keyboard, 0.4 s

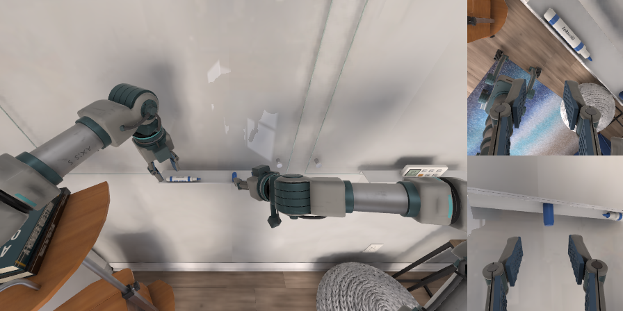R 38 430 379, -35 61 72, -90 -1 -43, 49. L -186 383 369, 1 99 16, 74 -11 66, 40. Base. Camera 1590, 0 66 75, 100 0 0

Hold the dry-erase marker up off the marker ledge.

R> a4 f6 w5 i1 j1 L> a7 f38 w37 i1 q37 l7 x4
